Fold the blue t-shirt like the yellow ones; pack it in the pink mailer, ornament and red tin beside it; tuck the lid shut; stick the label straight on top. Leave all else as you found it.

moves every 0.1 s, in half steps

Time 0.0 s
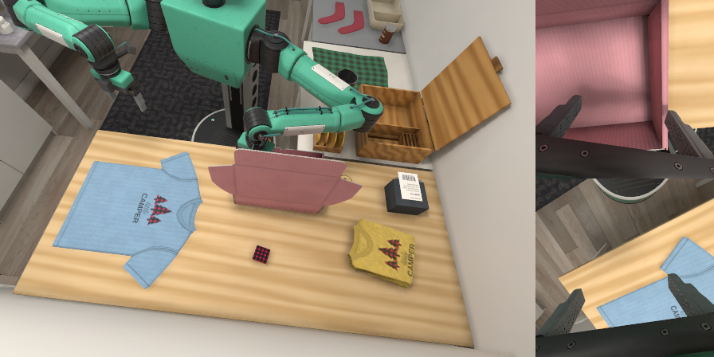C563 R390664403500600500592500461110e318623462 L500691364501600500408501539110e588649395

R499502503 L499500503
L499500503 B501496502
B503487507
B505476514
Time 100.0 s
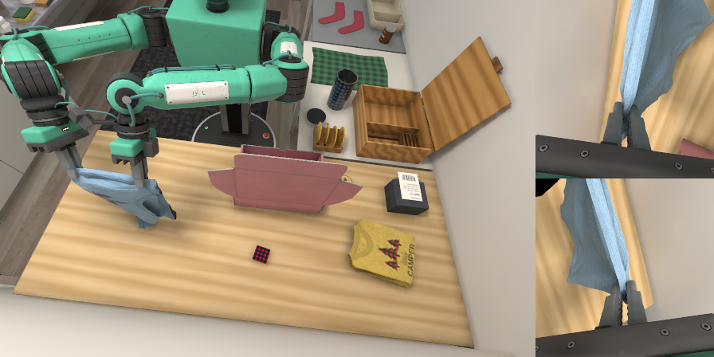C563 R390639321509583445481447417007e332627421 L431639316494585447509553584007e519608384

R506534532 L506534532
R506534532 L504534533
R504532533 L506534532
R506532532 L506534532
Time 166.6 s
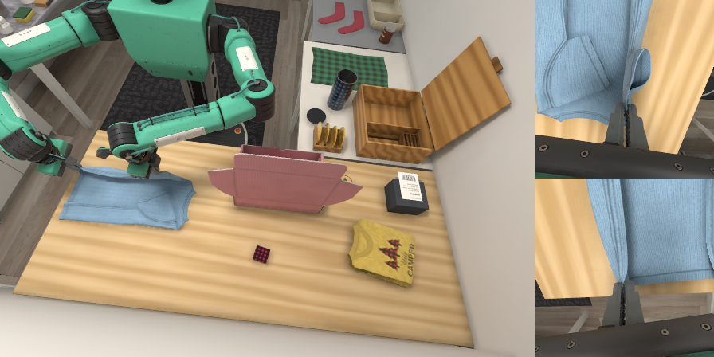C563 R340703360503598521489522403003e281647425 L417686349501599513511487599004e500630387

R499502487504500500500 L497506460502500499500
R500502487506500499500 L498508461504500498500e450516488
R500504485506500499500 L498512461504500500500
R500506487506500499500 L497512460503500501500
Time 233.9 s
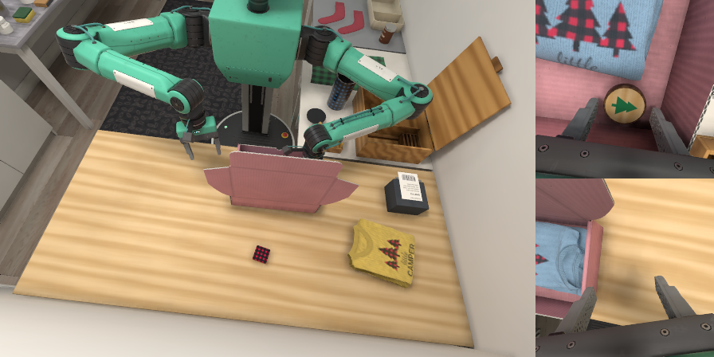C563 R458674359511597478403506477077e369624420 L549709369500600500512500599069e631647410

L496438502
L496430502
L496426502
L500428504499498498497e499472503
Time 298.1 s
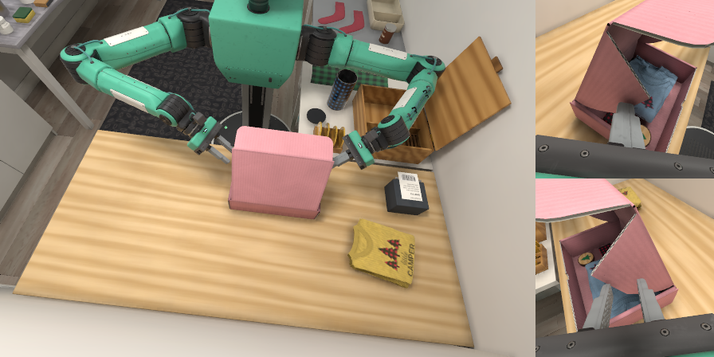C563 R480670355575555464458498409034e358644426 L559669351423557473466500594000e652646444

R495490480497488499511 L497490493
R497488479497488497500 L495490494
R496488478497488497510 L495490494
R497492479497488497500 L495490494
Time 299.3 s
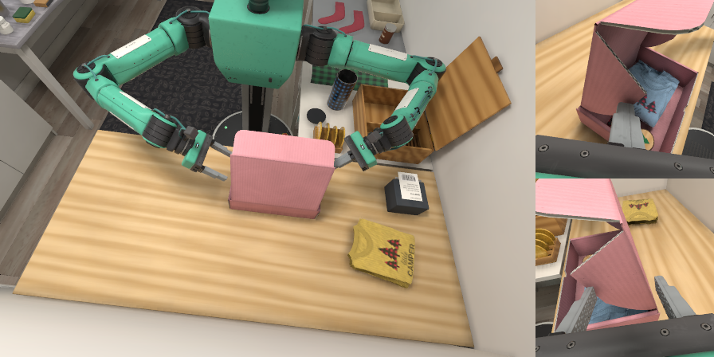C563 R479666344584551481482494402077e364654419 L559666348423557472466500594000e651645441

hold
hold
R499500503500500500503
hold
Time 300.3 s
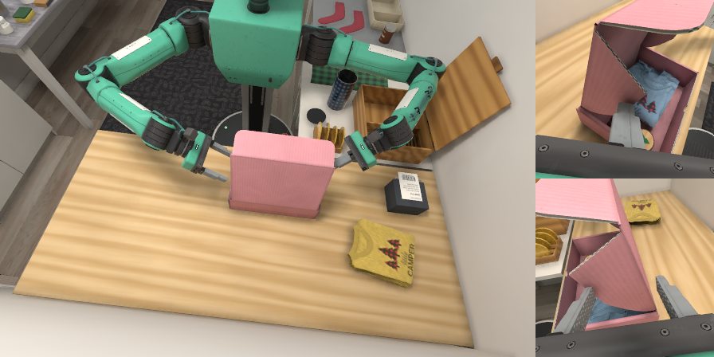C563 R479666344585550483484494402080e365655419 L559666348423557472466500594000e651645441

R503500503499492498500
R503500503499490498500
R503500503498488496500e528510476
R503500503497486497500
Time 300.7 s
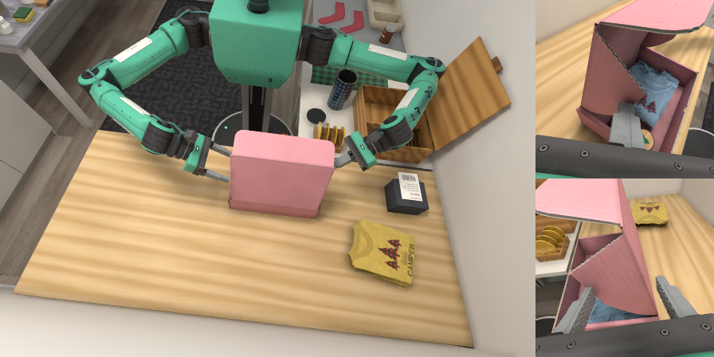C563 R480665344587549489492493401080e367657417 L559666348423557472466500594000e651645441

R503500503498484496500
R506500504498484496500
R505500502498486496500
R505498502499486498500
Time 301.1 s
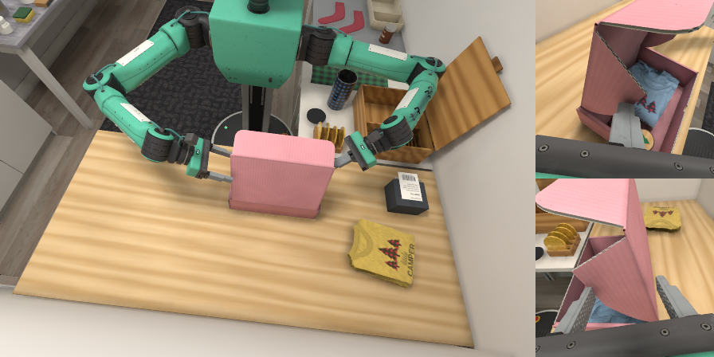C563 R482665344589547499503492400080e370659414 L559666348423557472466500594000e651645441

R506500504501484497500
R504500505500486496497 L496498502
R503500503498486496500
R502500504497486497497
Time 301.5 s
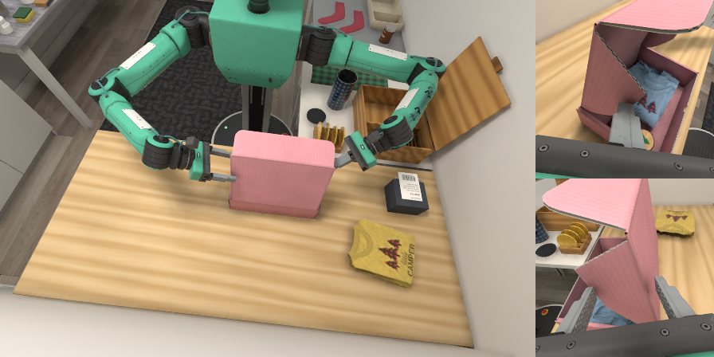C563 R483665344589545509514492401077e374661411 L559666347423557472466500594000e651645441

R502500504497486497500
R501500506495488498496
R501502511493492499500 L497502503
R501504513490494498495
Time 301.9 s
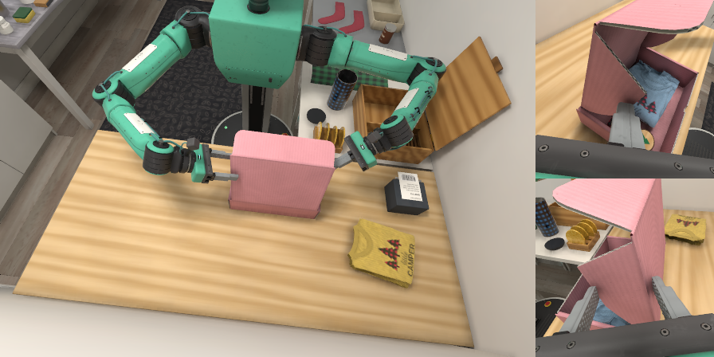C563 R483665345588544515523488403070e377662410 L559666347423557472466500594000e651645441

R500504513490496498500 L497504503
R500504515493496499500 L497504503
R500504515493496499500 L497504503
R501504513493498499497 L499504503
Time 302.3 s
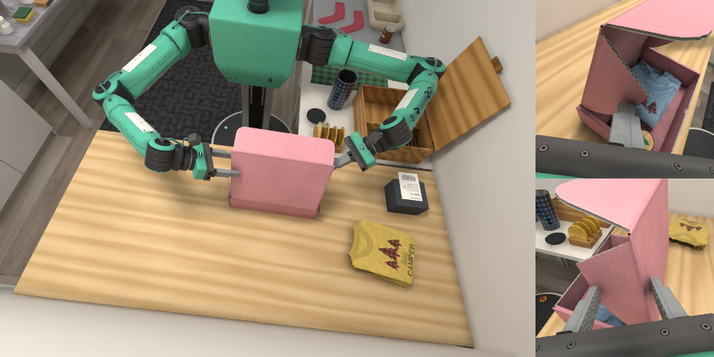C563 R484666347588544516526481405066e376664411 L559667348423557472466500594000e651645441

R500506513490498498500 L497504503
R500506513490496498500 L497504503
R500506513490496498496 L497504503
R502504514490494498500 L498506505
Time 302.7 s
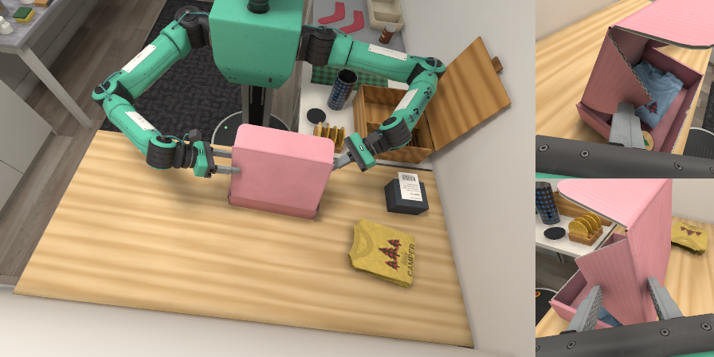C563 R484667349589544514528474408059e374665412 L559668348423557473466500594000e651645442

R502504514490494498500 L497506508
R501504513490494498497 L498506510
R500506513490496498500 L497506512
R500506513488496499500 L497506512
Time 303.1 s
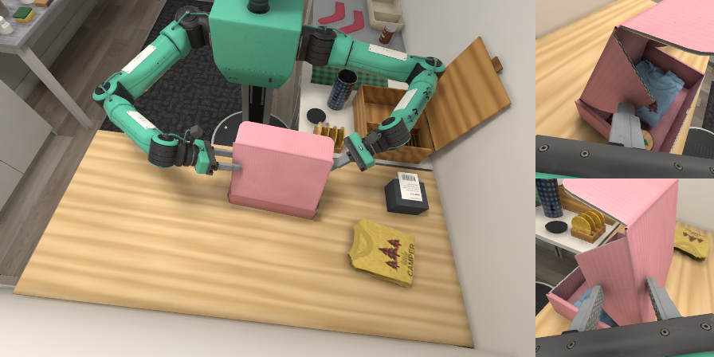C563 R484668352589544515531467411057e374667413 L559669349423557472466500594000e652646443

R500506513488494499500 L497504512
R500506513490494498500 L498506510
R500506513490496498497 L498508510
R501506513490496498500 L499508512
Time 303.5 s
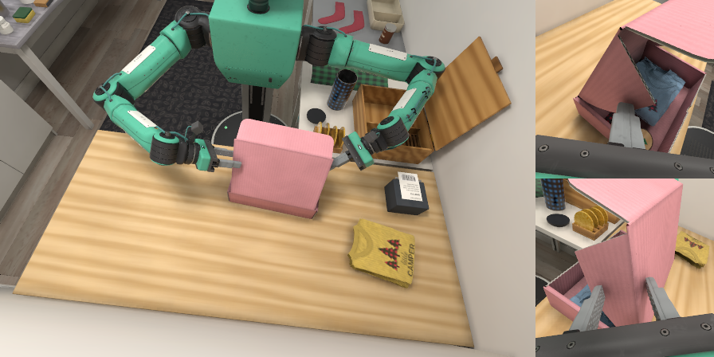C563 R485669354589544515534460415054e373668414 L559671351423557472466500594000e653646444

R501508511490496498500 L497508512
R501508511493496499500e515502489 L497508512
R501508511493496499500e513500490 L498508510
R501506511491496500500 L498506510
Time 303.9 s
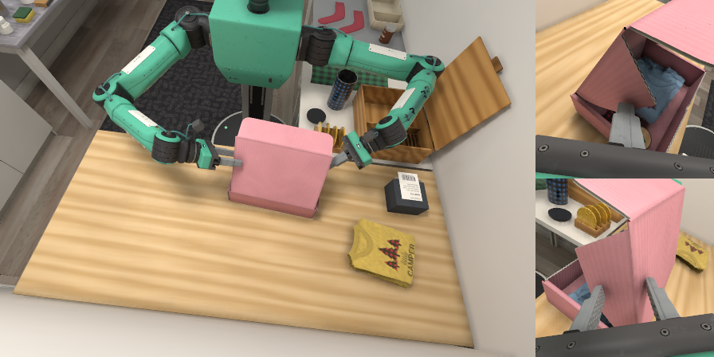C563 R485671356589544515536454419054e372669415 L559673353423557472466500594000e653647446

R501508511491496500500 L498508510
R501508511492496497500 L498508510
R501508511492496497500 L498508510
R501508511493496499500 L498508510
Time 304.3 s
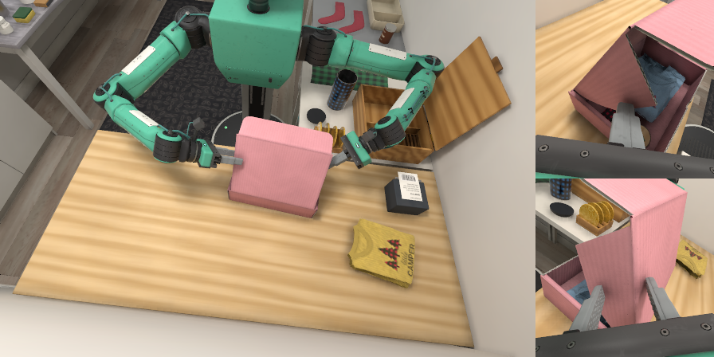C563 R485672357589544514538448423055e371671415 L560674354423557472466500594000e654647447

R501508511493496499497 L498508510
R501508511493496499500 L498508510
R501510511491496500500 L498508510
R501510511491494500500 L498510510
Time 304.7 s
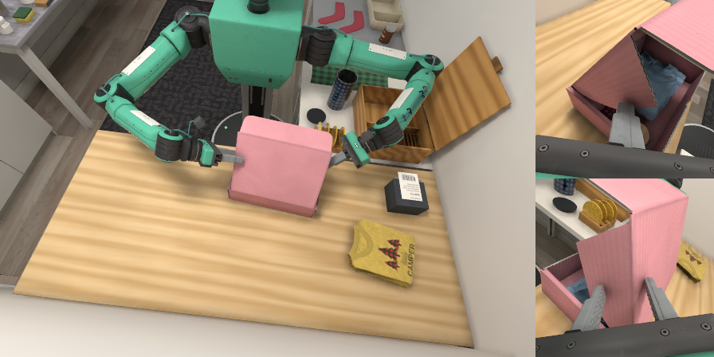C563 R486673359589544514540444428052e371672416 L560676356423557472466500594000e654648449

R499510512493496499500 L498508510
R501510511493496499500 L498508510
R501510511491496500500 L497508508
R501510511491496500500 L497508508
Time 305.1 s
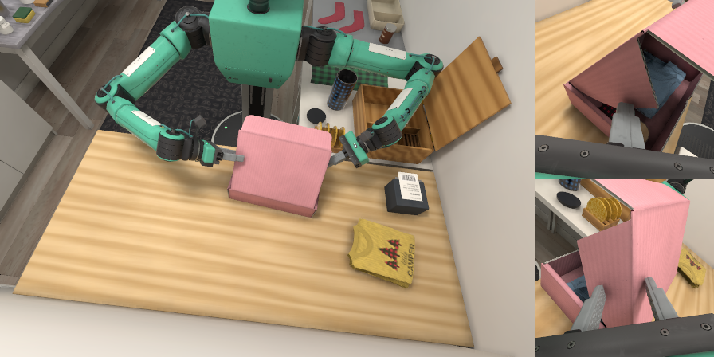C563 R486675361589544515541439432052e371674417 L560679357423557473466500594000e654648450

R500510509493496499500 L497510508
R501510511493496499500 L497510508
R499510512491496500500 L497510508
R499510512491496500500 L497510508
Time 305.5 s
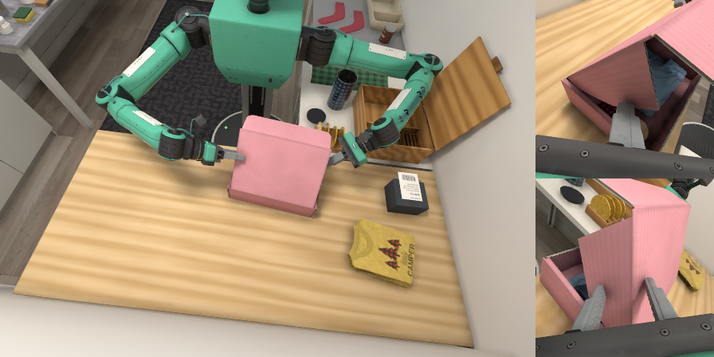C563 R486677362589544514543435438052e370675418 L560681358423557472466500594000e655649451

R501510511493496499500 L497510508
R501510511493494499500 L497508508
R501510511491494500500 L499508507
R499510512491496500500 L499510507
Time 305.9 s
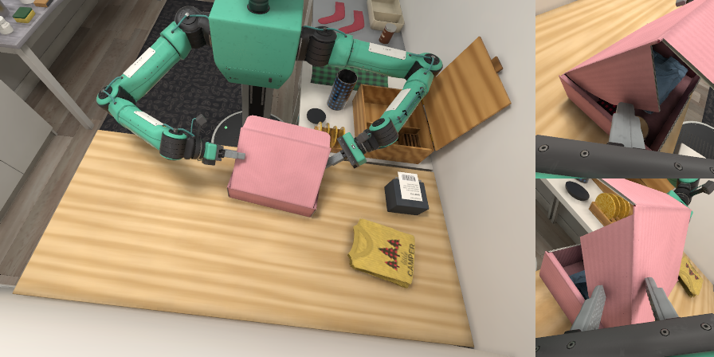C563 R487678364588544515544431443053e370677419 L560683359423557472466500594000e655649452

R499510512492496497500 L496510506
R501510511492496497500 L496510506
R501510511493496499500 L496510506
R501510511491496500500 L498510505
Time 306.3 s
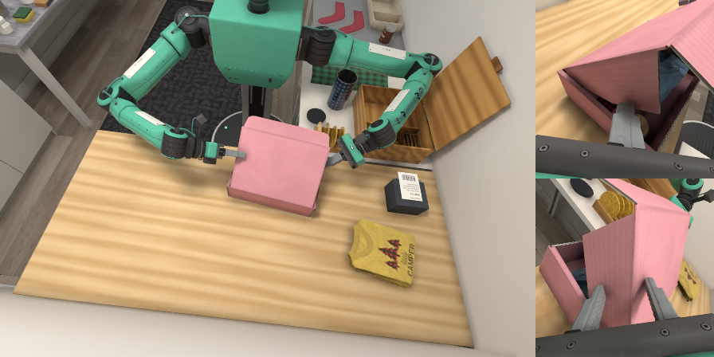C563 R487680365589544515545427448053e370679420 L560685360423557473466500594000e655649453

R501510511491496500500 L498510505
R499510512493496499500 L498510505
R499510512493496499500 L498510505
R501508511493496499500 L498510505
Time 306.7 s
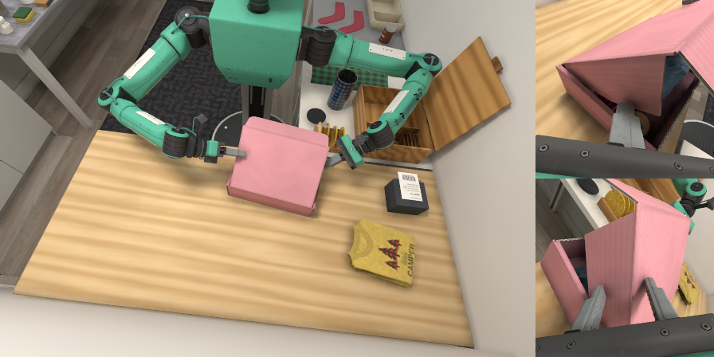C563 R487682367588544515546424454053e369680421 L560688361423557472466500594000e655650453

R501508511493496499500 L496510506
R500508509493496499500 L496508506
L497504503
hold
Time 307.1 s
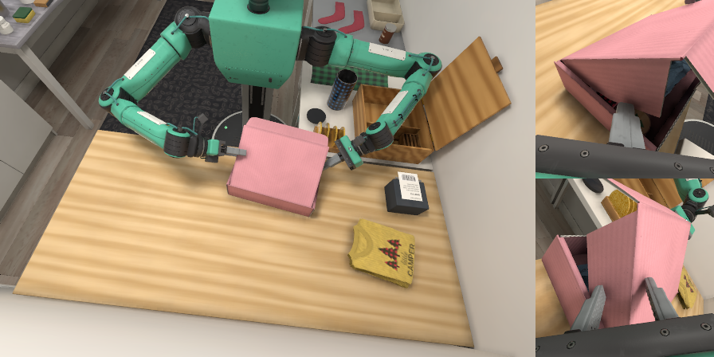C563 R487683368588544515546422458052e369681421 L560690361423557473466500594000e655650454

hold
hold
hold
hold
L496498502
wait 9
L504498505
L513494505
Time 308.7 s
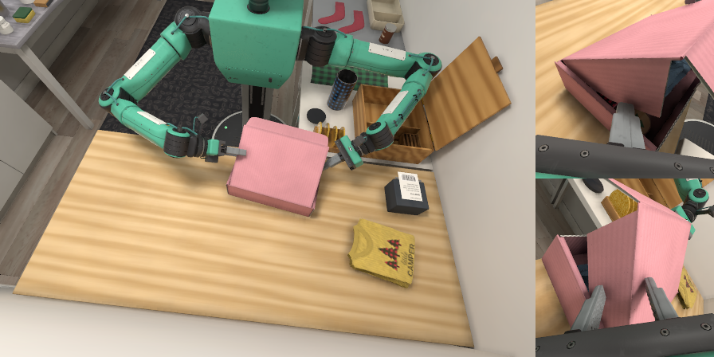C563 R487683368588544515546422458052e369681421 L561689361423557472466500594000e655650454

L523490507
L527486512
L525474517499500498500
L518464525497502495506
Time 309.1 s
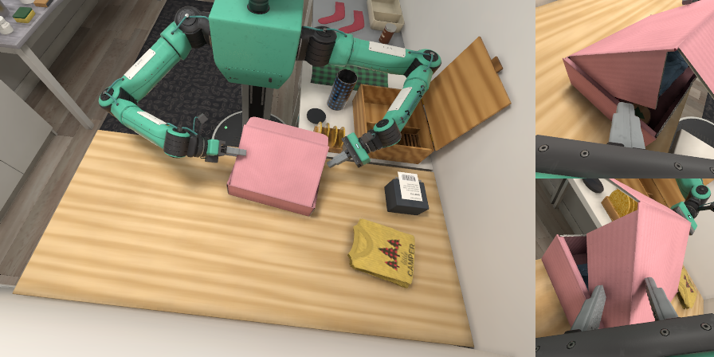C563 R487683368588544515546422458052e369681421 L566686363423557472466500594000e656650459

L510458526494504487500
L503454525491506480507
L500452524488508475500
L502454523487510473505
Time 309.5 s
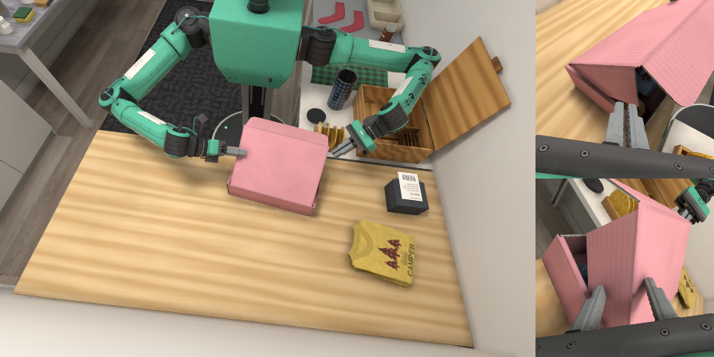C563 R487683368588544515546422458052e369681421 L568676368430566471471511595005e657649462

L504456522487510473500
L502458523487510471505
L500460524486510469500
L494464525486508469510
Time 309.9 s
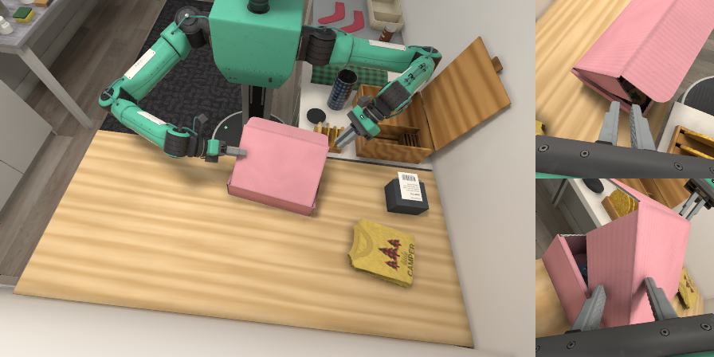C563 R487683368588544515546422458052e369681421 L570667373444576468482526595015e657648461

L483468525487508473500
L472470526490508474509
Re515504489 L463474526489508476500e491478456
L458478524490508478509
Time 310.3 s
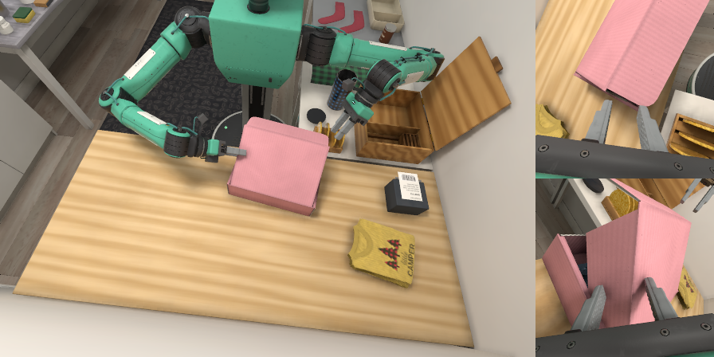C563 R487683368588544515546422458052e369681421 L565661378458583464493537593034e655645454

L455480523490508478500
L453486522491506480506
L449488519492506484500
L448490515492506484500
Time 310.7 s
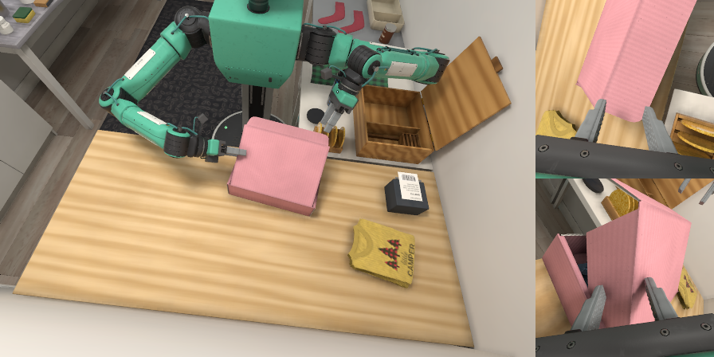C563 R487683368588544515546422458052e369681421 L555657382469586460504543590049e651639442

L448494511492506484500e471468443
L447498509493504485504
L444500508494504487500
L444502508495504489500
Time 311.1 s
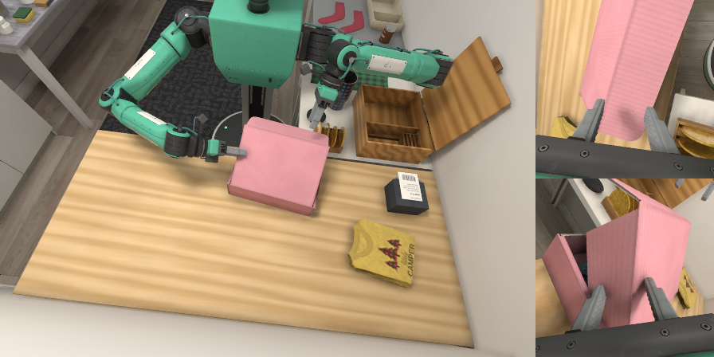C563 R487683368588544515546422458052e369681421 L544657384477587456512547587053e643630428

L445504505496504491500
L445504505496504491500
L445504505496504491500
L445504505496502491503e452476454
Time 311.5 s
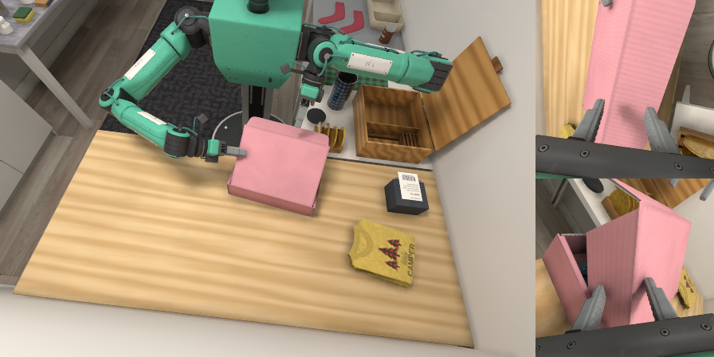C563 R487683368588544515546422458052e369681421 L533657384482587454518549585053e632623415

L446508503496502491500e451478456
L447512500496502491500e454486457
L460522494497502495500
L473534490
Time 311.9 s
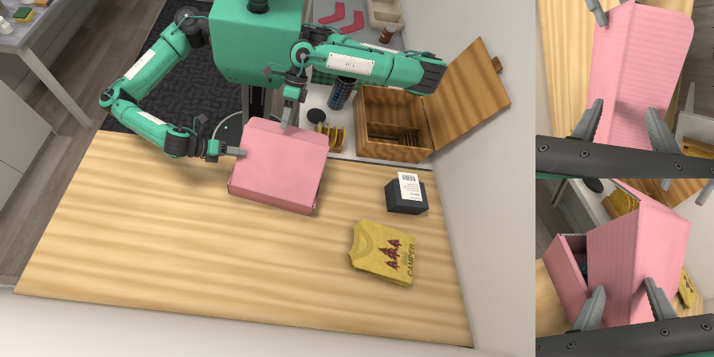C563 R487683368588544515546422458052e369681421 L522660383487587452522550584056e620617405

L486538493
L494538496
L497530499
L497522499
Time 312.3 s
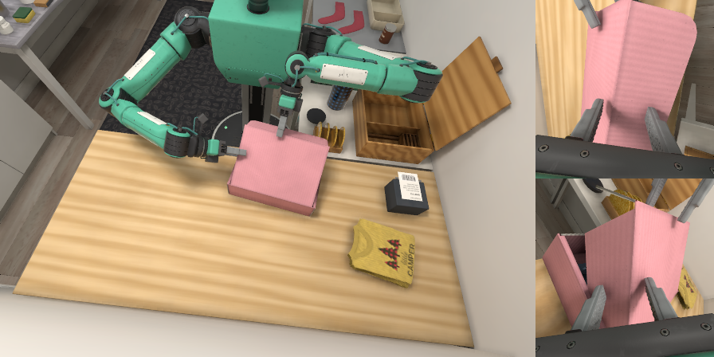C563 R487683368588544515546422458052e369681421 L521668382487587452522550584056e618621402

hold
L496504502
L497502503499500498500
hold
